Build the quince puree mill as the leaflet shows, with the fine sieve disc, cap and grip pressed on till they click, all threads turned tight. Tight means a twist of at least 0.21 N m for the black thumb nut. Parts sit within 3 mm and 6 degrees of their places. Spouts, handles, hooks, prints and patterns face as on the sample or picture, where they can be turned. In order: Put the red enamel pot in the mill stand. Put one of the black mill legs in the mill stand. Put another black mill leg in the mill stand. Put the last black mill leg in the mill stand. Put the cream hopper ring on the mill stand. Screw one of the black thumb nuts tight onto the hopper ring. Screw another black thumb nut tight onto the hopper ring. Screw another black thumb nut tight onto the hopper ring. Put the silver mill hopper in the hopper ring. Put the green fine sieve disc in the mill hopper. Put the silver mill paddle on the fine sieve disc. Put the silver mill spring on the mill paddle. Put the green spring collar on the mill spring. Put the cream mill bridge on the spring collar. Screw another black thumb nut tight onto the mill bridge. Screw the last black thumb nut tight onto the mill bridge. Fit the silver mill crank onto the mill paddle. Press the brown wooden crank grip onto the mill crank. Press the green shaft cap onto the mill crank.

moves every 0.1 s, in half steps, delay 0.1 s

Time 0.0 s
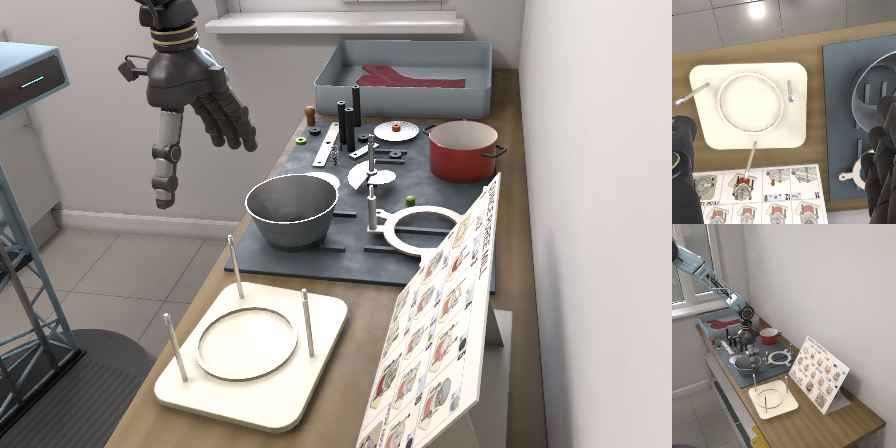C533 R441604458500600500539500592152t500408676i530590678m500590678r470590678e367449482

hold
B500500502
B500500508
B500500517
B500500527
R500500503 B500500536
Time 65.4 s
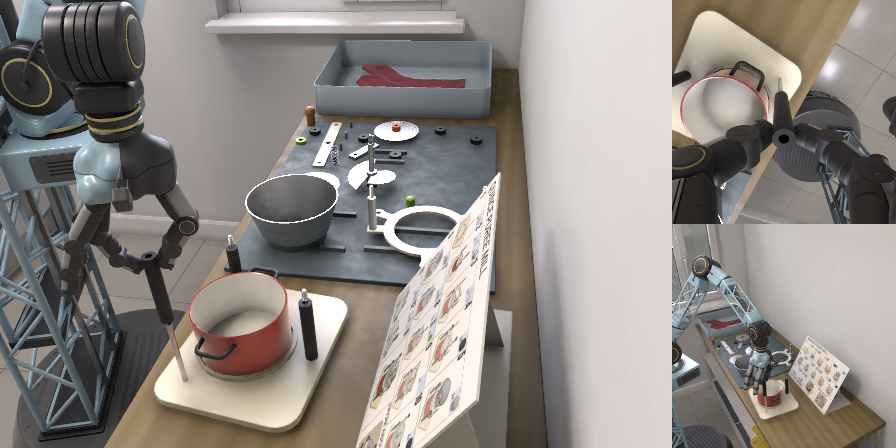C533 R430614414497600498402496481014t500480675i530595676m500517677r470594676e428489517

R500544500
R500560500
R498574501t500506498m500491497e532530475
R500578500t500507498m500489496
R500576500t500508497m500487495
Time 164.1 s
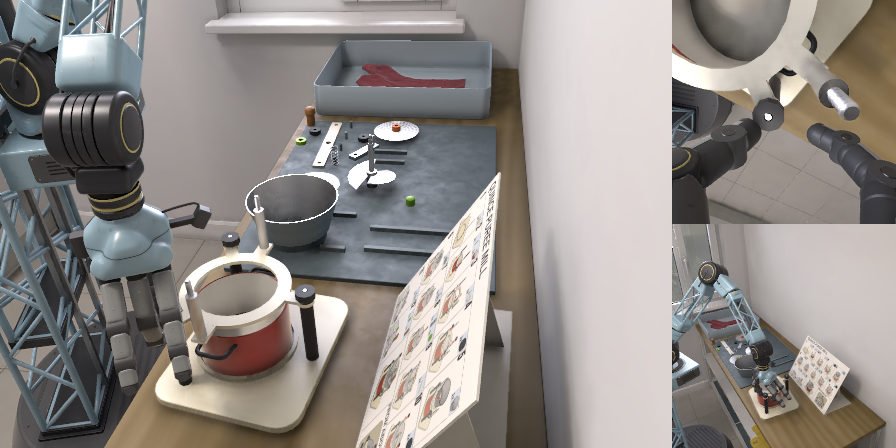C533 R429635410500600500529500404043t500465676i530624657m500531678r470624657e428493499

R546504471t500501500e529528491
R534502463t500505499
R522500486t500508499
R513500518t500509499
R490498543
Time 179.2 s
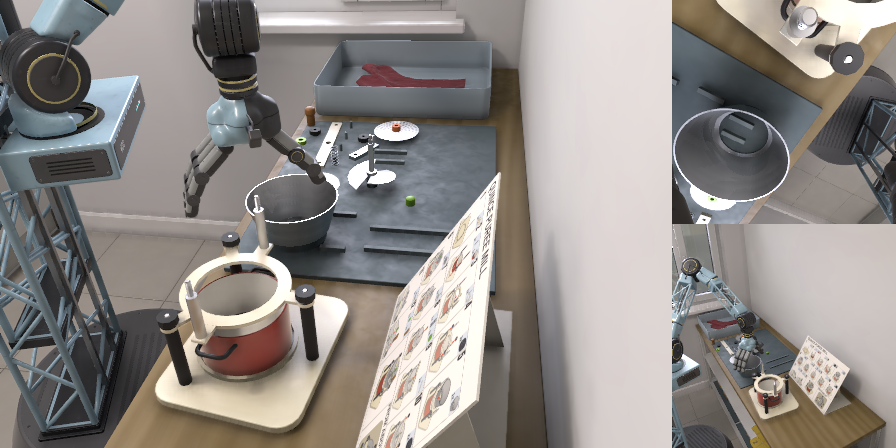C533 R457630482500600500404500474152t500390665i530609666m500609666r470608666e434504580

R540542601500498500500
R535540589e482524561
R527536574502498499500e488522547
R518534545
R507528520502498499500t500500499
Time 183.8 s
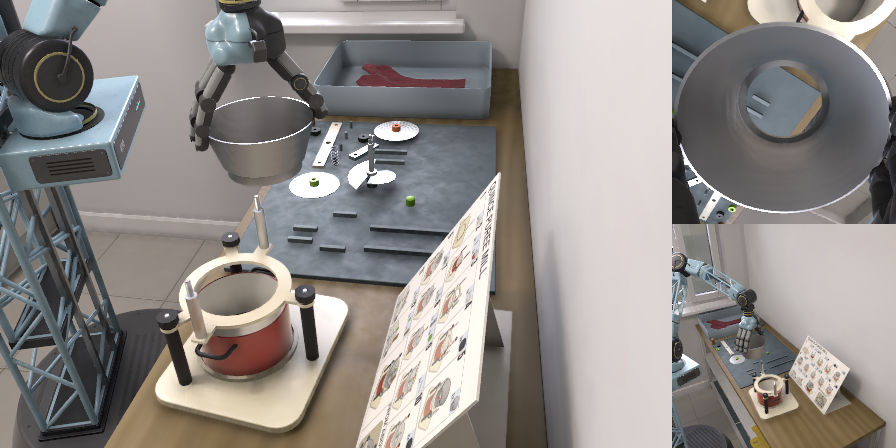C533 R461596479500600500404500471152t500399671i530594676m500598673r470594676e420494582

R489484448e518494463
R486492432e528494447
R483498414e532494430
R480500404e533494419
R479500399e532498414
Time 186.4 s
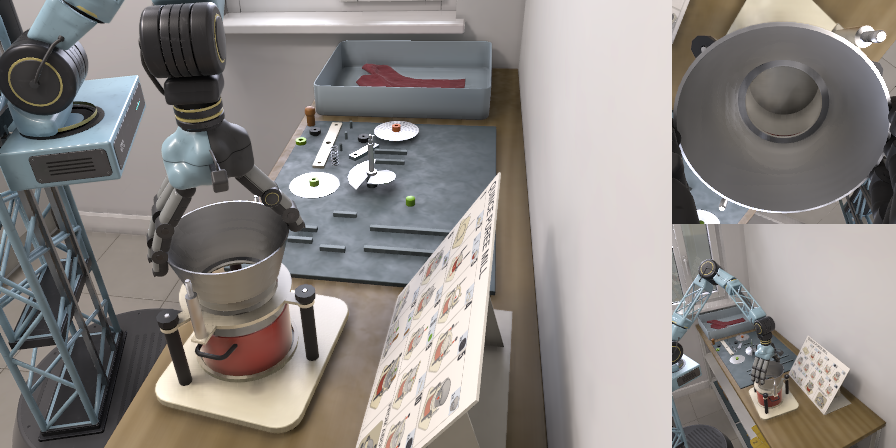C533 R451620432500600500404500471152t500398671i530593676m500598673r470594676e444501536

R500508500
R500508500
R498508501
R498508501
R499508498
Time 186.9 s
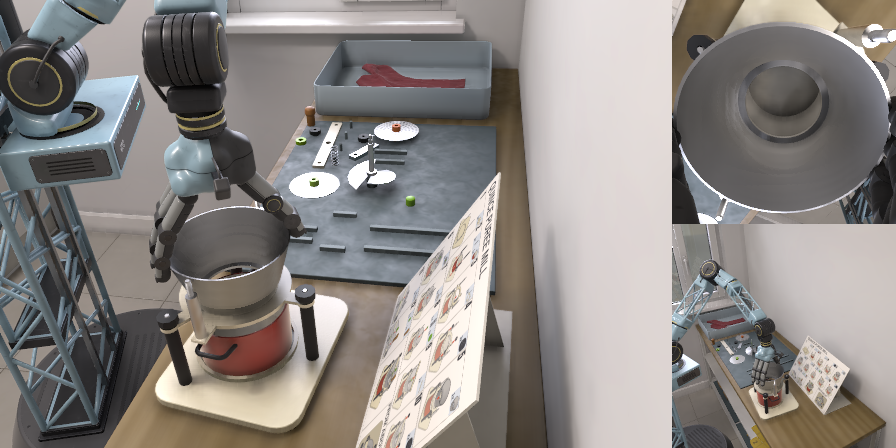C533 R452623432500600500404500471152t500398671i530593676m500598673r470594676e445501535

R500510500
R500510500
R498510501
R498508501
R500508500
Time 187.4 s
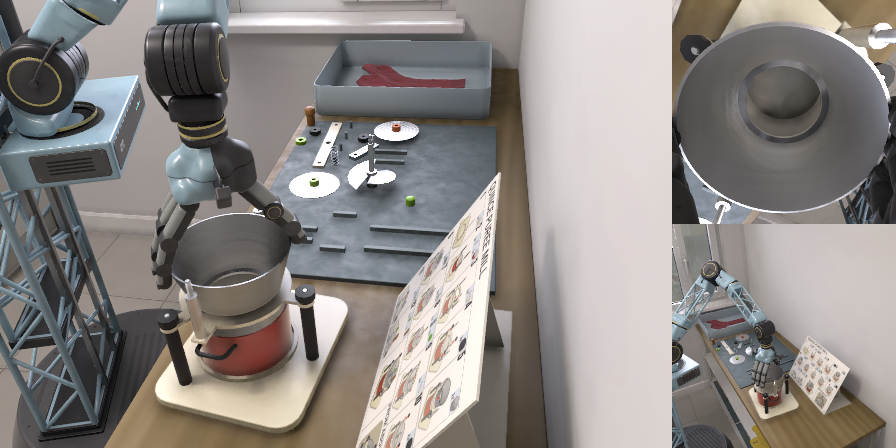C533 R451626432500600500404500471152t500398671i530593676m500598673r470594676e446502534

R500504500
R500502500
hold
hold
R500496500
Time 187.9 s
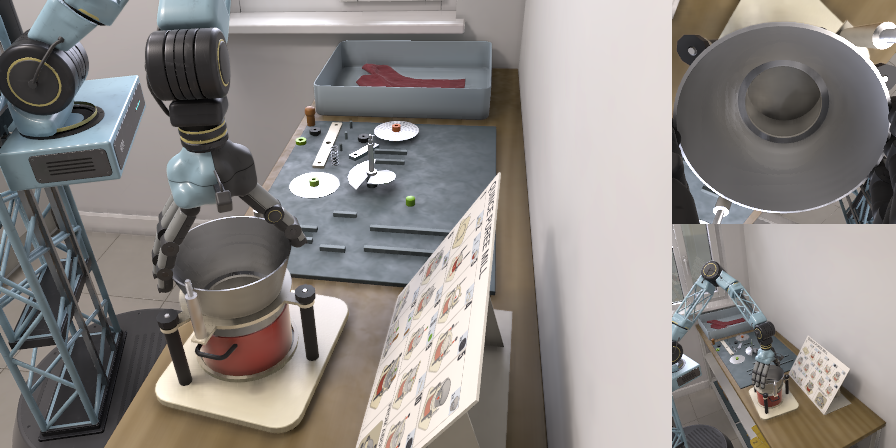C533 R451627432500600500404500471152t500398671i530593676m500598673r470594676e446503534

R498496501502500499500
R498498501
R498500501
hold
hold
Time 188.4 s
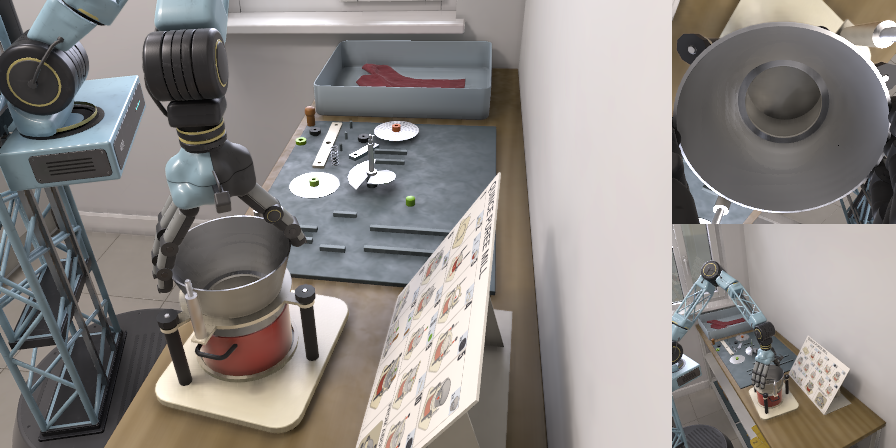C533 R451627432501600501404501471152t500398671i530593676m500598673r470594676e446502533

hold
hold
hold
Rt500520509r500490504
R500500500500502500500t500509505i500493503m500494503r500495502
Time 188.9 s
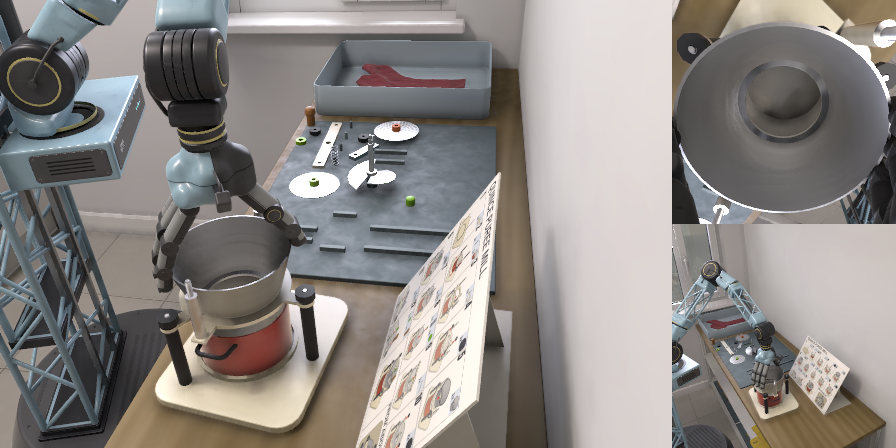C533 R451627432501600501404501471152t500398671i530593676m500598673r470594676e446502534

Rt500500499i500501500m500501500r500500501
Rr500501500
Rt500500499i500501499m500501499r500501499
Rt500499500i500500499r500500499
Rt500498500i500501499m500501499r500501499
Rt500495497i500507496m500506496r500506496
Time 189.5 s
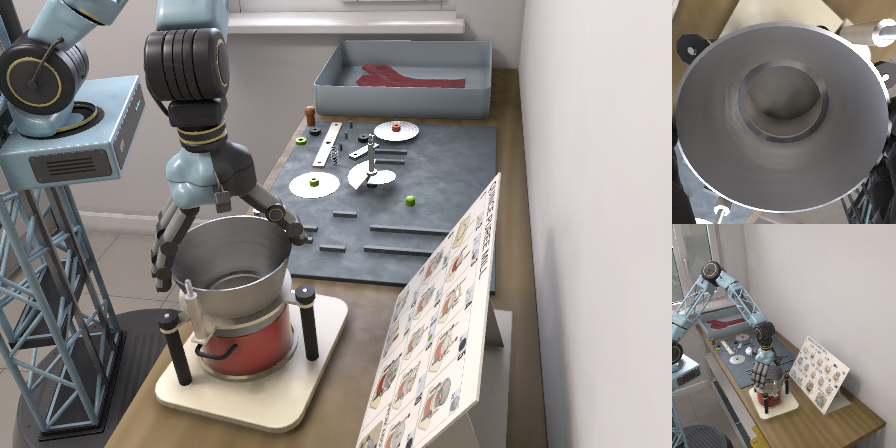C533 R451627432501600501404501472152t500395669i530595675m500599672r470595675e446503534

Rt500493495i500512493m500510493r500512492
Rt500494494i500512491m500510492r500512491
Rt500496497i500508494m500506496
Rm500502499
Ri500502499m500499501
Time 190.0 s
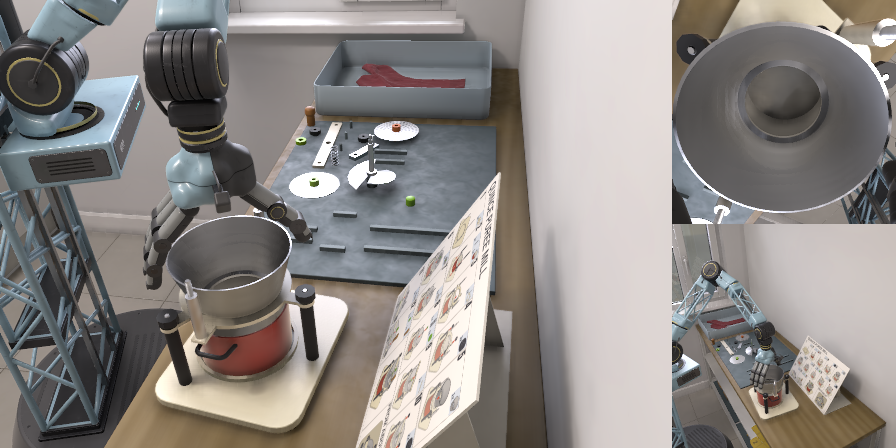C533 R451627432501600501404501472152t500389664i530607667m500610665r470608667e446503534

Rt500501500
R500492500
R500484500
R500470500
R500462500
R499464498e491492514
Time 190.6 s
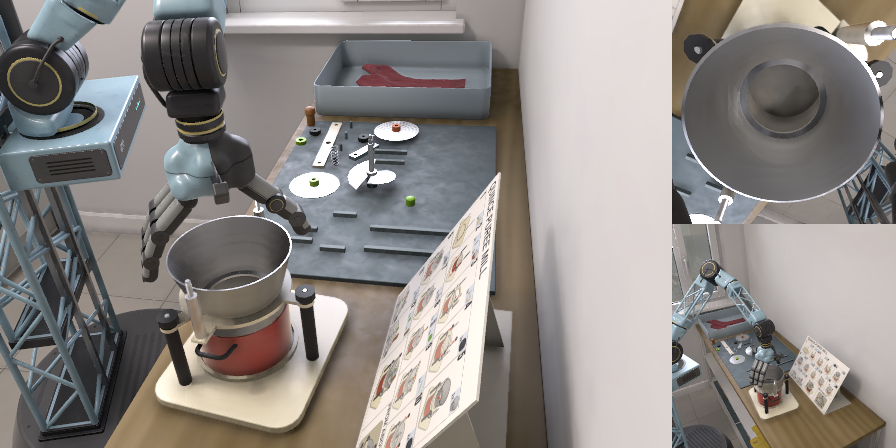C533 R451622432501600501404501472152t500390664i530608666m500609666r470609666e445501535

R499476498e495496510
R500488500
hold
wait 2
Rt500501501i500499501m500499501r500499501
Rt500505504i500495504m500495504r500495504
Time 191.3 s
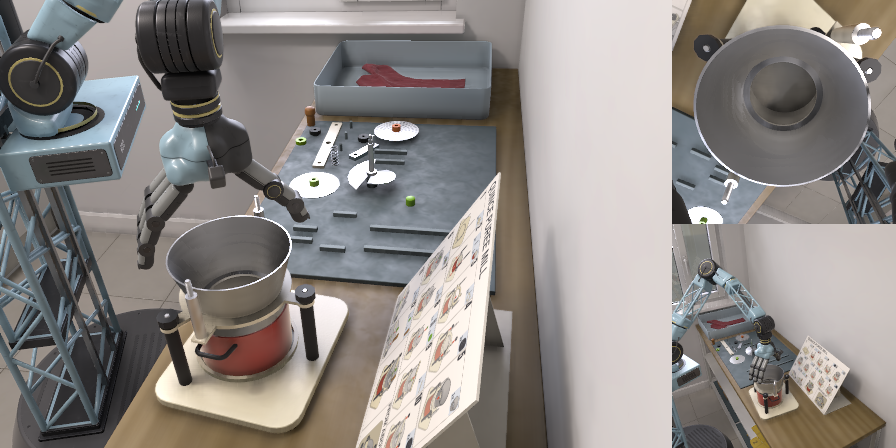C533 R451618432501600501404501472152t500390664i530608666m500609666r470609666e443500536

Rt500511508i500489508m500489508r500488508
Rt500515510i500485510m500484510r500484510
Rt500514509i500486509m500486509r500486509
Ri500491505
hold
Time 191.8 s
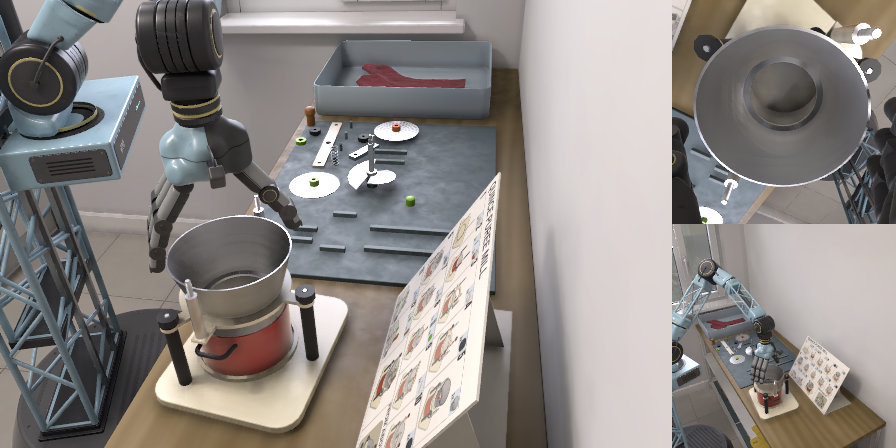C533 R451618432501600501404501472152t500403674i530594677m500593676r470593676e443500536

hold
hold
R500490500
R501480504t500502500i500498500m500498500r500498500
R503466516t500505500i500494500m500495500r500495500
R505460533500498500500t500508500i500491500m500492500r500492500
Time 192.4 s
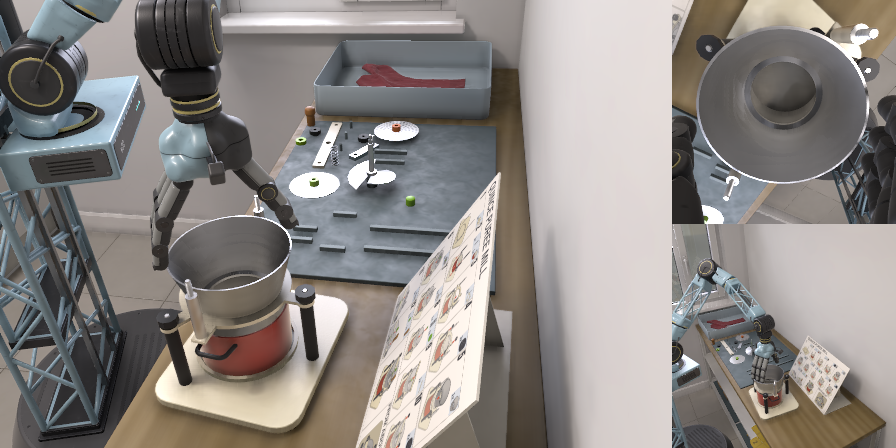C533 R451616432501600501404501472152t500408676i530590678m500590678r470590678e442499537

R511468562500494500500t500510500i500490500m500490500r500490500
R517482586500492500500t500511500i500490500m500489500r500489500e466480577
R520492602500492500500t500509500i500490500m500489500r500489500e466484585
R520494605500492500500t500507500i500489500m500490500r500489500e457482585
R520496605501490502500t500506500i500489500m500490500r500489500e430462563
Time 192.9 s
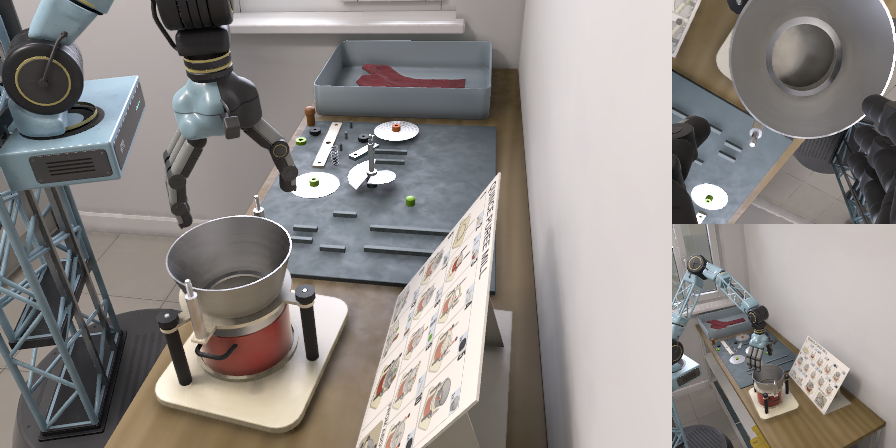C533 R455610449501600500405501468130t500421676i530575678m500575679r470575678e434493553

R521500606501490502500t500506500i500489500m500490500r500489500e402444537
R519512608501492502500t500507500i500489500m500490500r500489500e415456534
R520528605500492500500t500508500i500489500m500490500r500489500
R523542602500492500500t500509499i500488500m500489500r500489500
R519550598501492502500t500509499i500488500m500489500r500489500
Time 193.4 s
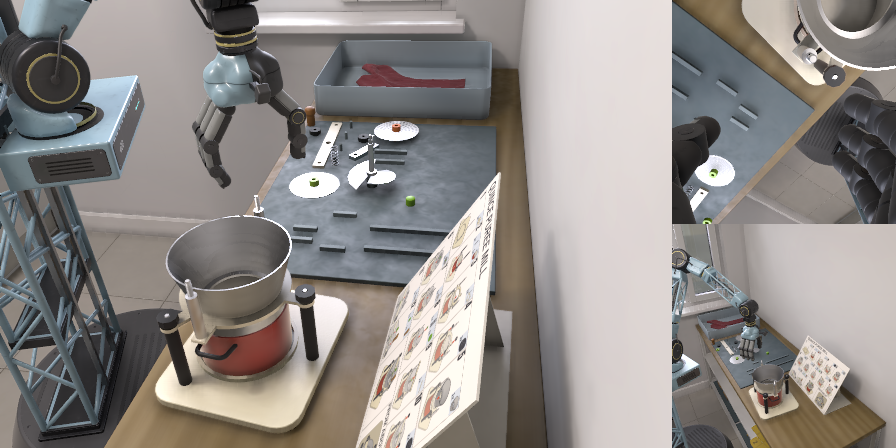C533 R460612477500600500408500460107t500430677i530559678m500561679r470559678e415485567

R516554595501492502500t500510500i500488500m500489500r500488500
R519556595502492499500t500510500i500489500m500489500r500488500
R517554596502492499500t500510500i500488500m500489500r500488500
R518554593502492499500t500510500i500488500m500488500r500488500
R519554595500492500500t500510500i500488500m500488500r500488500
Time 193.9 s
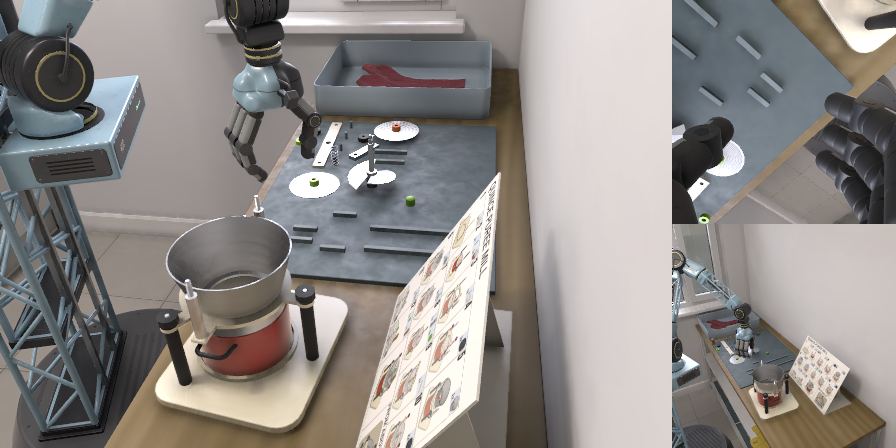C533 R464626502500600500411500454078t500443676i530542678m500545679r470542678e412488579

R520554596500492500500t500510500i500488500m500488500r500488500e499524548
R517554596502492499500t500511500i500494500m500494500r500494500e499526548
R516554595502492499500t500512500i500495500m500494500r500495500
R518554593502492499500t500512500m500495500
R517554596502492499500t500512500
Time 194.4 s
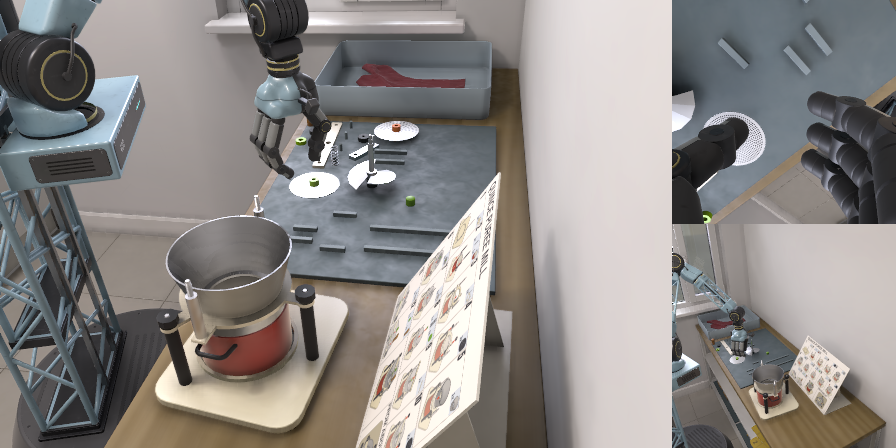C533 R469640527500600500415500448051t500457676i530529678m500531679r470529678e412494592

R519554595500492500500t500502499m500497499r500498499
R519552592500492500500t500507498i500496499m500495499r500496499
R516548579502492499500t500503500i500500499m500500499r500500499e503532540
R511542562t500505500i500501500m500501500r500501500
R506532537502496499500t500500501i500501500m500501500
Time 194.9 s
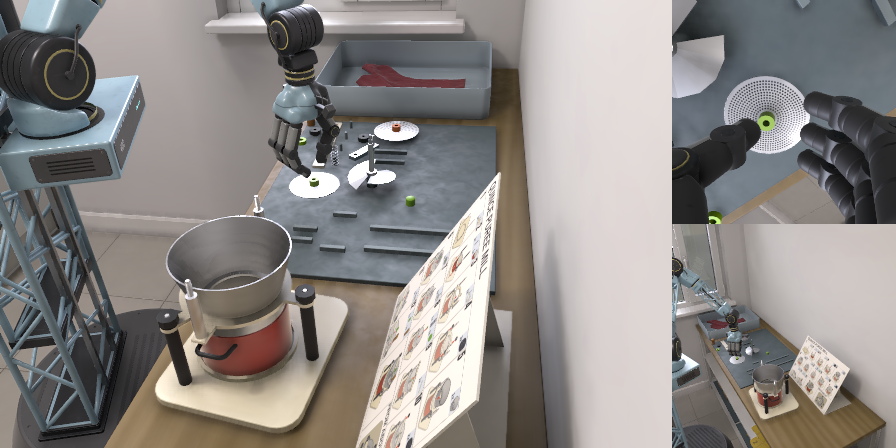C533 R474654551500600499419499442034t500467675i530525678m500525678r470525678e412503604

R503524516t500506498i500497499m500497499r500497499
R501514504t500501500i500501500m500501500r500501500
Rt500502500
Ri500502501r500502501
hold
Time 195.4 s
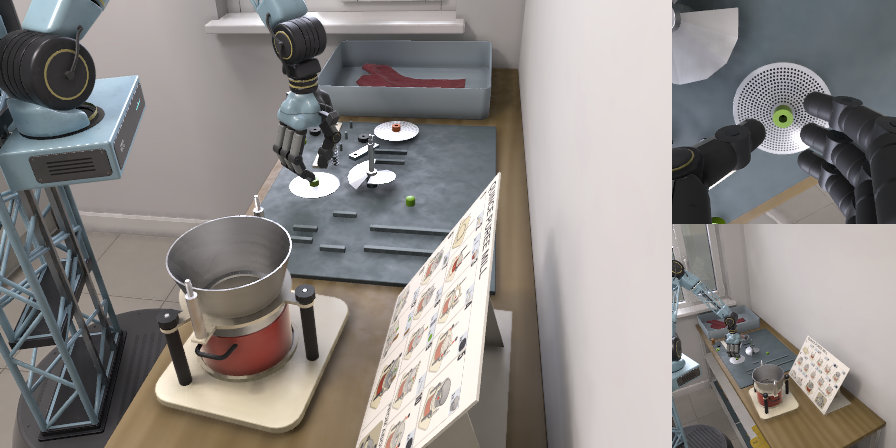C533 R475660556500600500420500440032t500471675i530526678m500526678r470526677e414506607

R500500497
R502506499
R500512500
R500524500
R500532500t500501500i500498500m500500501r500499500
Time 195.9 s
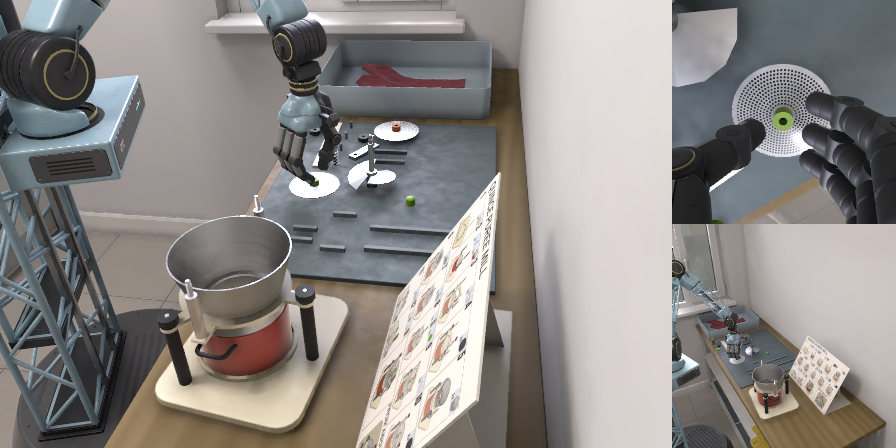C533 R475661556500600500420500440032t500471676i530527678m500527678r470527678e415507607

R500530500t500505500i500495500m500496500r500495500
R500520500i500495500
R499510498i500495500m500495500r500495500
Rt500505500i500495500m500495500r500495500
R500500500i500495500m500496500r500495500
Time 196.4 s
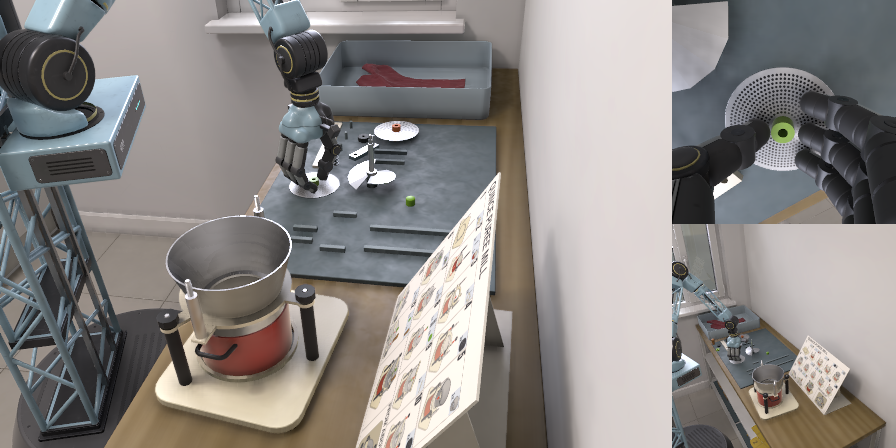C533 R475667556500600500420500440024t500475676i530522678m500523678r470522678e419510607

Rt500504500i500495500m500495500r500495500
Rt500505500i500495500m500495500r500495500
Rt500499500i500495500m500499500r500495500
Rt500499500i500495500m500501500r500495500
Ri500495500r500495500
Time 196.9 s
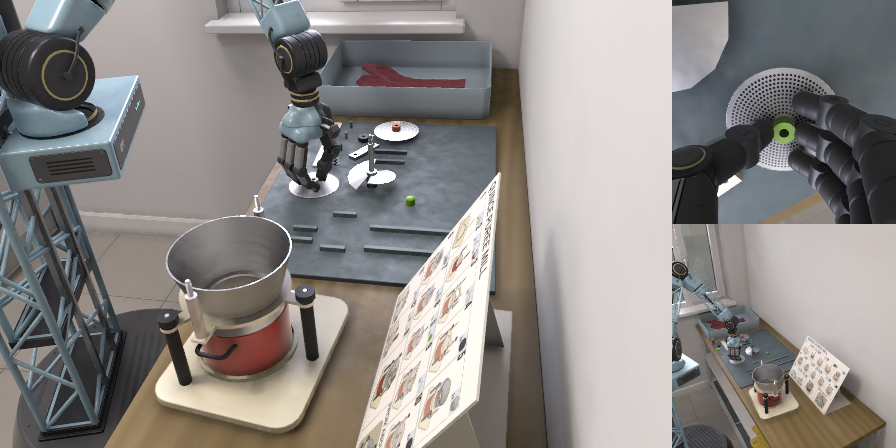C533 R475667556500600500420500440018t500478676i530515678m500520679r470515678e419510607

Ri500495500r500495500
Ri500495500r500495500
Rt500501500i500499500m500499500r500499500
Rt500506498i500498499m500496499r500498499
Rt500512496i500496498m500493498r500496498
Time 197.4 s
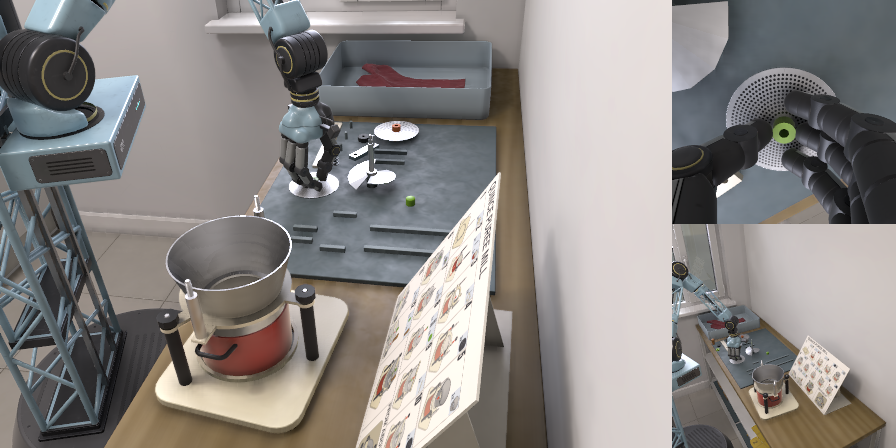C533 R475667556500600500420500440019t500478676i530509678m500520679r470509678e419510607

Rt500515495i500494497m500491497r500494497
Rt500512496
Rt500511496m500489497
Ri500498499m500488496
Rm500487496r500499500
Ri500499500
R500490500
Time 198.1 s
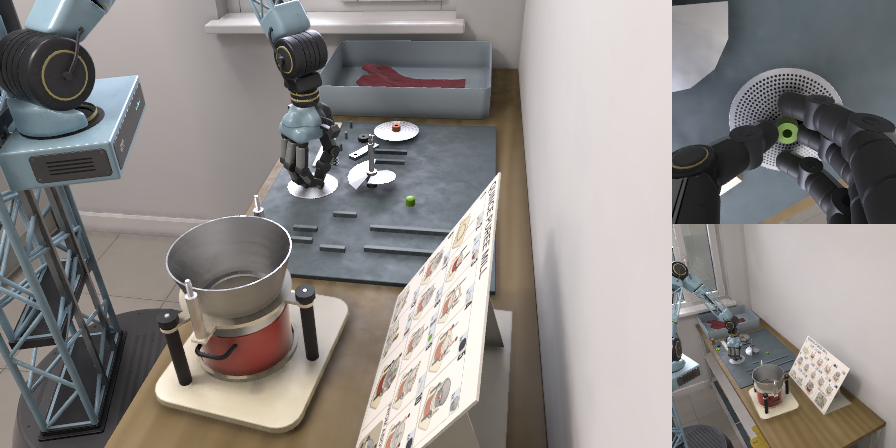C533 R475667556500600500420500440015t500483675i530503675m500521679r470504675e419510607

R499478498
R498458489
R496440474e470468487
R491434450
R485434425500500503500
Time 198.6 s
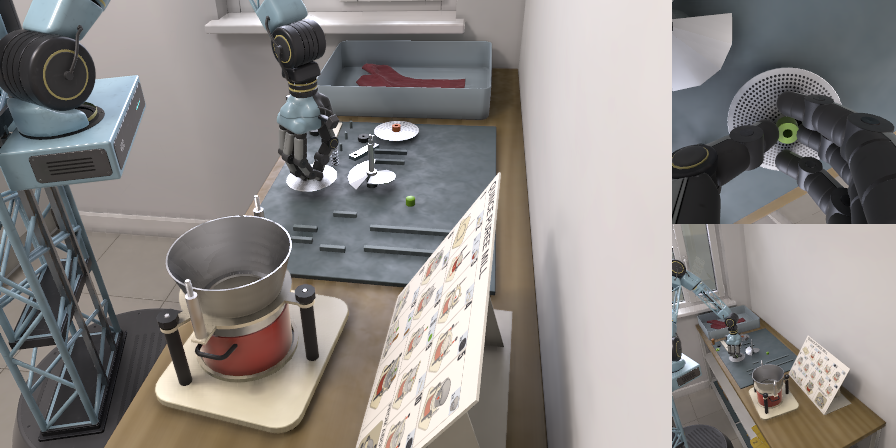C533 R474659553500600500420500440015t500483675i530502675m500522679r470503675e415505605

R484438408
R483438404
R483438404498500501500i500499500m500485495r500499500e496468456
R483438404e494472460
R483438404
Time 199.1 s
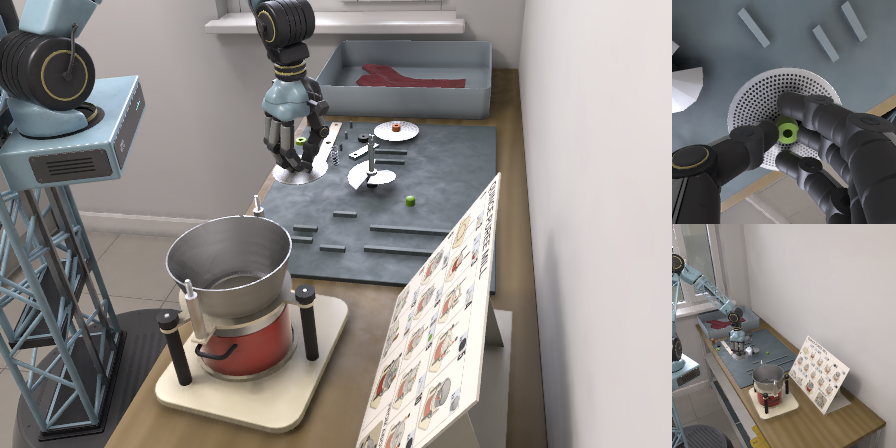C533 R470643531499600500420500440015t500483675i530502675m500522679r470503675e412494592

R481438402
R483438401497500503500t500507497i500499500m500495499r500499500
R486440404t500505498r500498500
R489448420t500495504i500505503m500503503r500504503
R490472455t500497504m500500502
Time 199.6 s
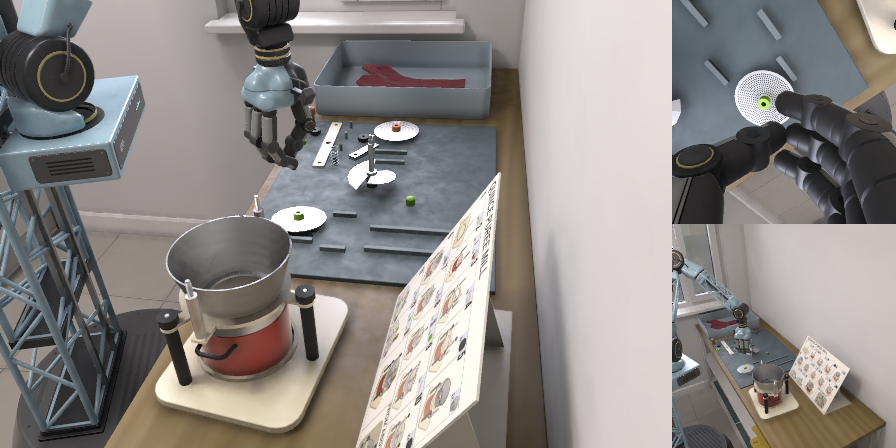C533 R466626506499600499420499440000t500491672i530501675m500511676r470502675e411487580

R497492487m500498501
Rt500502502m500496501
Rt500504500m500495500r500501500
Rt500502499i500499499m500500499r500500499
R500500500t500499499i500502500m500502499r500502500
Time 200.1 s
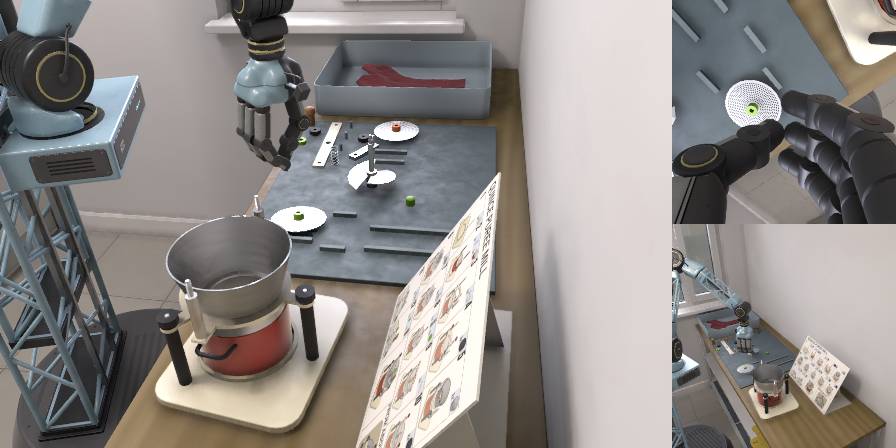C533 R465623501498600499420498440000t500489676i530506678m500510679r470506678e411486577

Rt500491500i500510501m500509500r500510501
R500500500500502500500t500484501i500519501m500514501r500519501
R500500500t500483500i500519500m500515500r500519500
Rt500488500
hold
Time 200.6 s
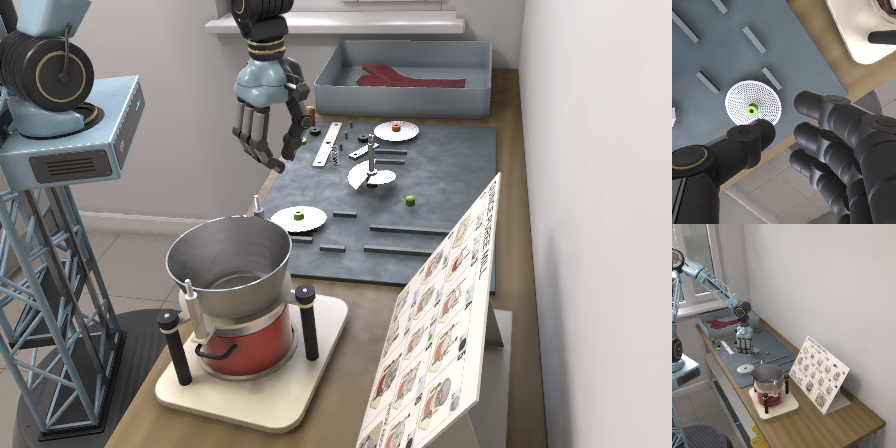C533 R465623501498600499419498441021t500477676i530520678m500522678r470520678e411486577

hold
R500494500
R500484500
R501480504500506500500
R502484511499514498500
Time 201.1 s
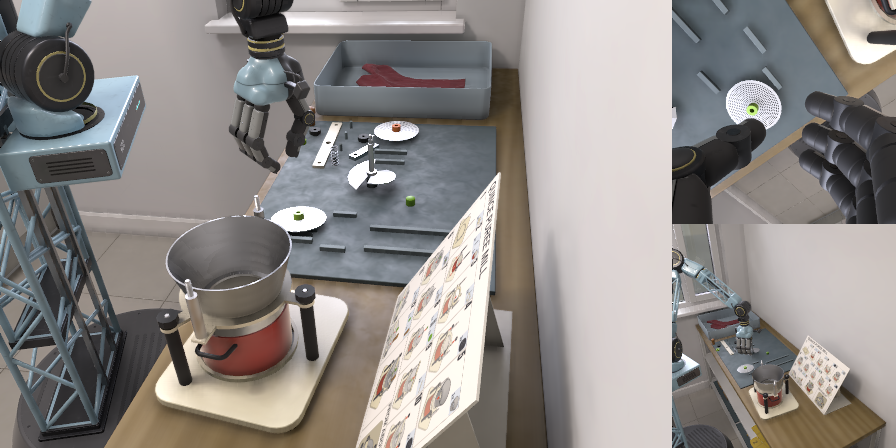C533 R465622501498600499419498441032t500471676i530527678m500527678r470527678e410485577

R503506519496522498500
R503532524494530500500
R505552527494534500500
R505558530496536498500
R502558530496538495500
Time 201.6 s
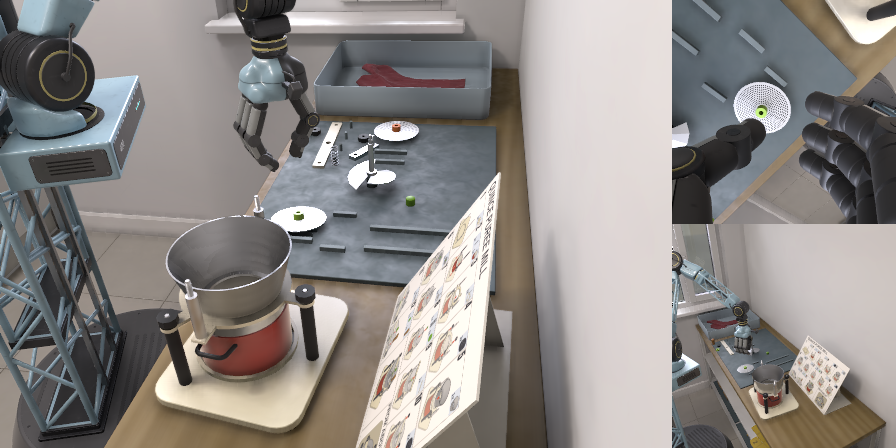C533 R466625505498600496409497460033t500471676i530527678m500527678r470527678e412491586

R504558529495538497500
R505558527495536497500
R505558530495536497500
R504558529496536495500
R504558529496536495500e521554548
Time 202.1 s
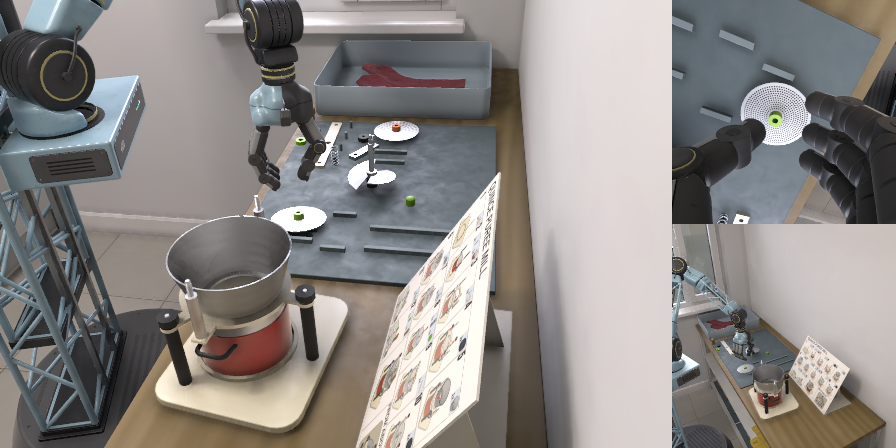C533 R467641513499600492400498492033t500471676i530527678m500527678r470527678e419503598

R505558527495536494500
R504556526495532494500
R501546520497522497500
R501534507499512498500
R501520502
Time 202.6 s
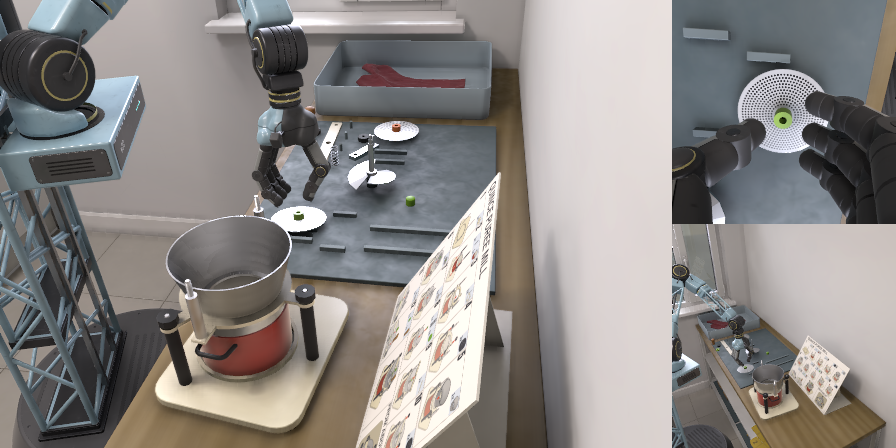C533 R468655520499599488402502521033t500471676i530527678m500527678r470527678e424516609

hold
hold
R498500501
R498506501501500502500
R500514500
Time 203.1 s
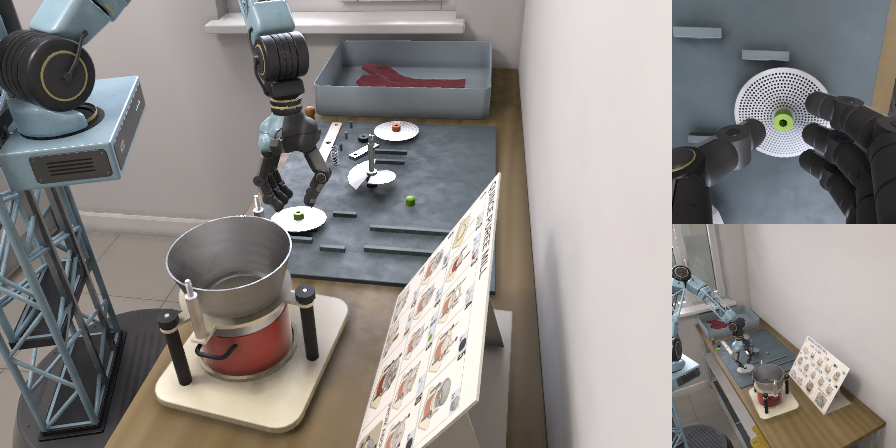C533 R468658520500599487403502523033t500471676i530527678m500527678r470527678e425518609

R503526500503500503500
R501534502t500502500i500498500m500499500r500498500
R500530500t500505500i500495500m500496500r500495500
R500518500
R500508500500500500500t500505500i500495500m500496500r500495500
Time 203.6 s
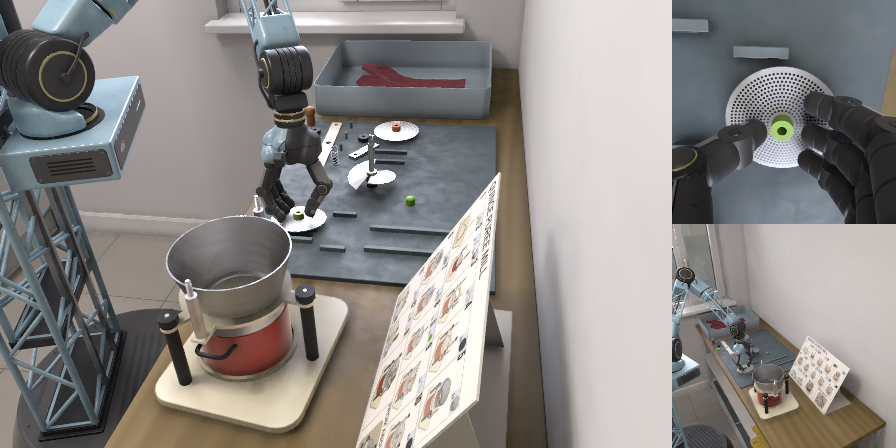C533 R468665520498599489403500523028t500473676i530524678m500525678r470524678e430521608

Rt500505500i500495500m500496500r500495500
Rt500505500i500495500m500496500r500495500
Rt500505500i500495500m500496500r500495500
Rt500505500i500495500m500496500r500495500
Rt500500499i500495500m500501500r500495500
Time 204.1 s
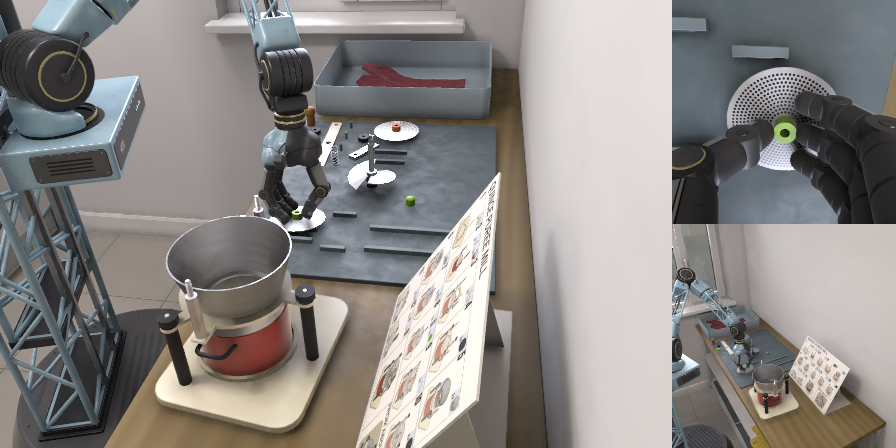C533 R468665520498599489403500523018t500479676i530517678m500521678r470517678e431522608

Rt500499500i500495500r500495500
Ri500495500r500495500
Ri500495500m500499500r500495500
Ri500495500r500495500
Rt500503499i500499500r500499500
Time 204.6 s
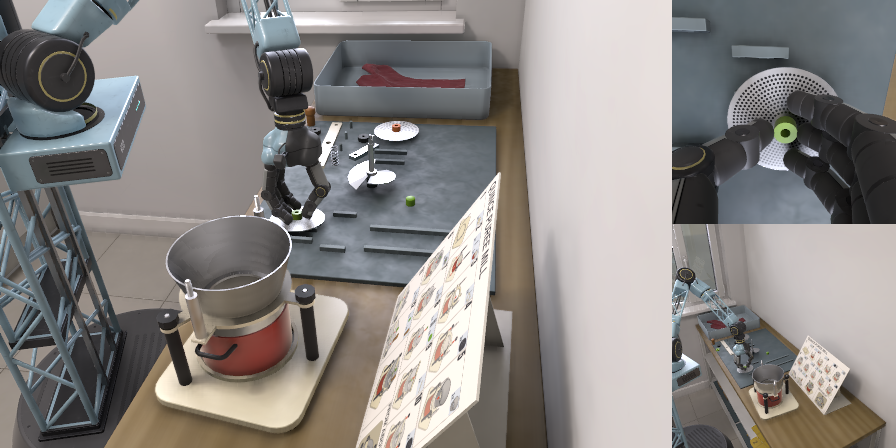C533 R468665520498599489403500523020t500479676i530510678m500522678r470510678e431522608

Rt500509497i500497498m500496498r500497498
Rt500513495i500496497m500493497r500496497
Rt500514495i500495498m500492498r500495498
Rt500511496m500491498
Rm500489497
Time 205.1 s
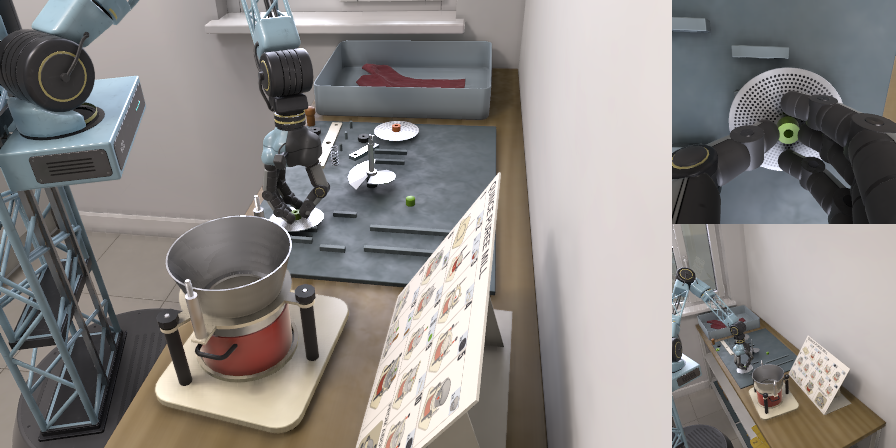C533 R468665520498599489403500523015t500484675i530505676m500523678r470505676e431522608

Ri500498500m500487496r500498500
Rm500486496
hold
R500490500e495502507
R500478497
R499458493
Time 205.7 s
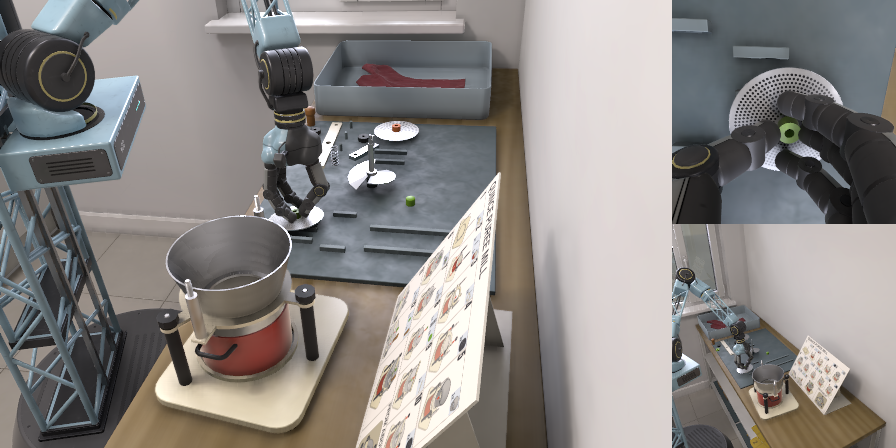C533 R468664520498599489403500523015t500485674i530503676m500523679r470503676e430522608

R497438481
R493424461501498502500
R489418441503496503500
R488416425504496502500e496456456
R487416424504496502500e496458453
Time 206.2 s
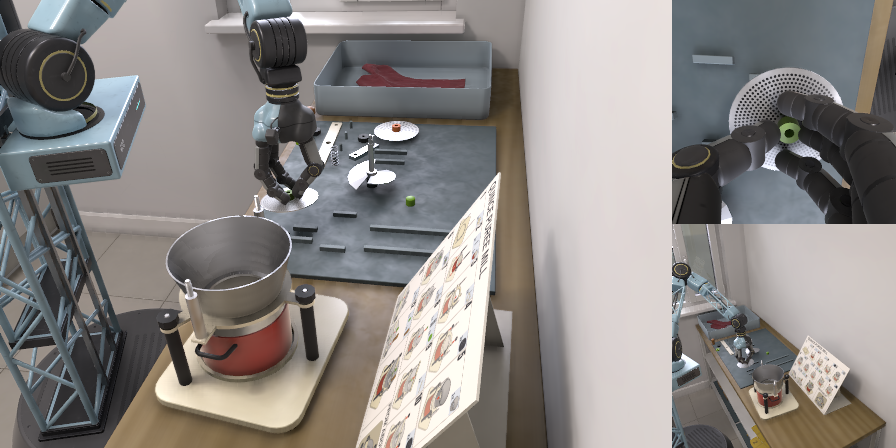C533 R466647511497599490402499521015t500485675i530503676m500523679r470503676e425512604

R485416425e496460453
R487416424501496502500t500508497i500499499m500485495r500499499e495460451
R487416424501496502500e496464450
R488418425504496502500e496468450
R487420424504496502500
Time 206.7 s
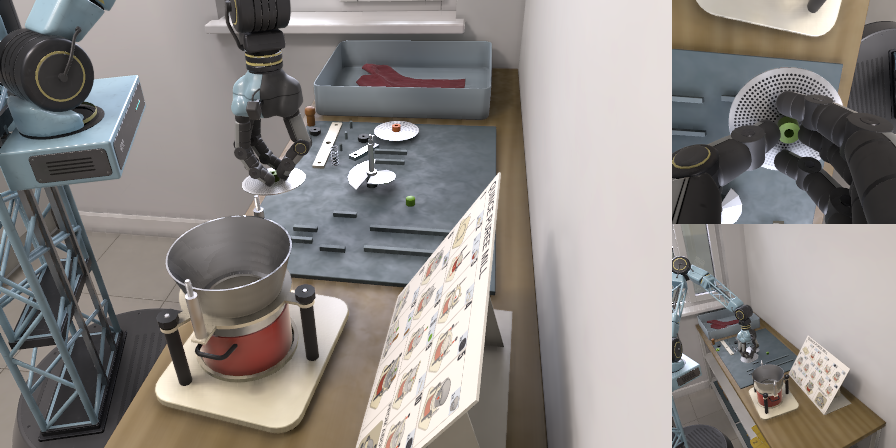C533 R463625491497600493402498518015t500484675i530502675m500523679r470502675e424501591

R486424420503496503500
R485438410503496503500
R483456401504494502500e528484423
R482476397503494500500e542498421
R483490401503494500500e544504419
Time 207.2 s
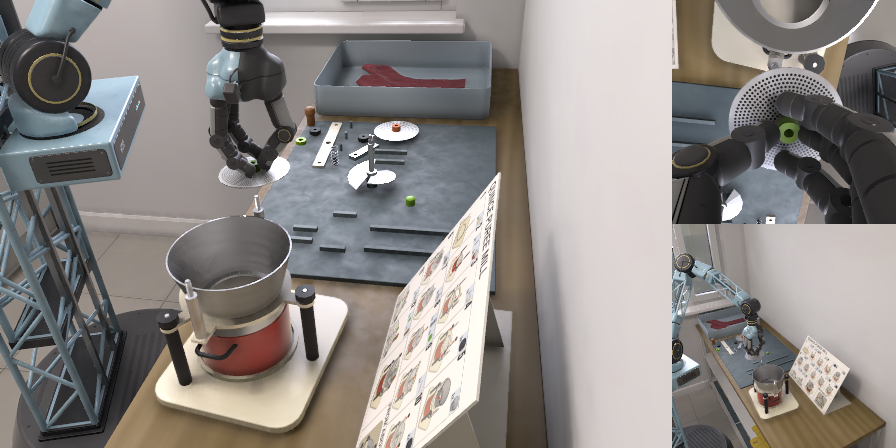C533 R459609468496600497401496513015t500484675i530502675m500523679r470502675e426494574

R482496407503494500500
R482498409504496502500
R485498418503496500500
R488500428501496502500
R489514435500496500500
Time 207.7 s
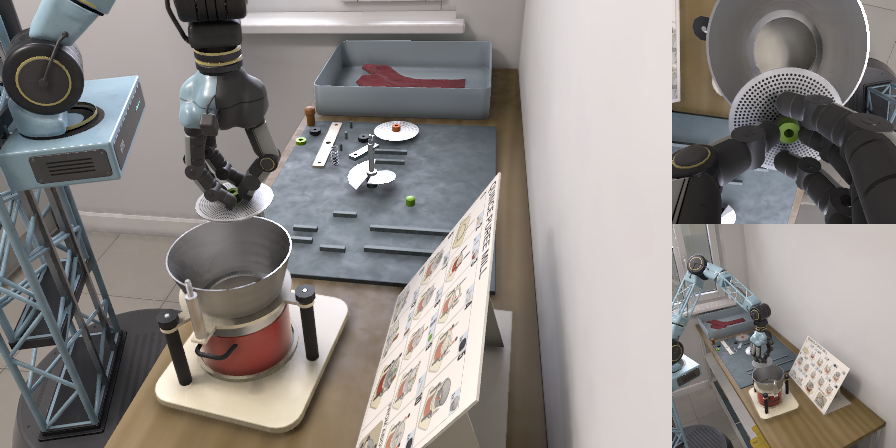C533 R455608445495600500400495508015t500484675i530502675m500523679r470502675e436495552

R489534438502496499500
R491558450
R493576464500498500500e542538450
R498582483500500500500
R500578494
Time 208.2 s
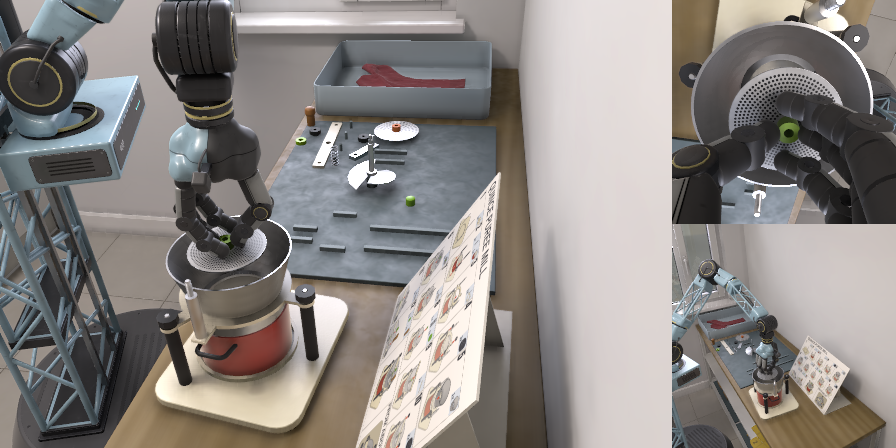C533 R452621432495600502400495506015t500484675i530502675m500523679r470502675e444500536

R497558500
R497538503
R500520503
R500506500
hold
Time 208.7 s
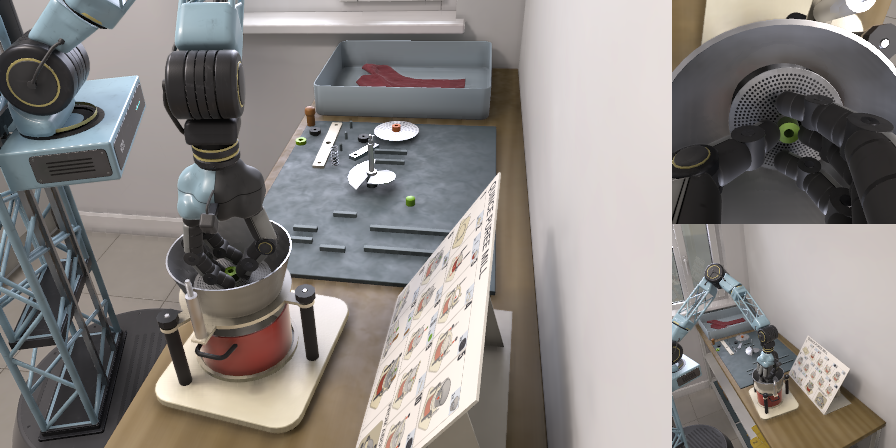C533 R452633432495600501400495506015t500484675i530502675m500523679r470502675e449506532

hold
hold
R500502500t500508497m500484494
R503504500
R503508500498500501500
R504510502
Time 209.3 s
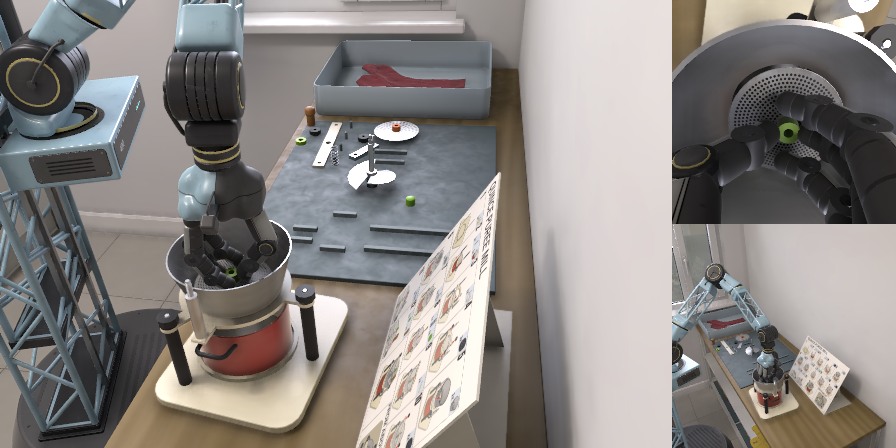C533 R452634432495600501400495506015t500484675i530502675m500522679r470502675e450506531

R504510502500500503500
R503510500
R502510499
R500510500
R500510500
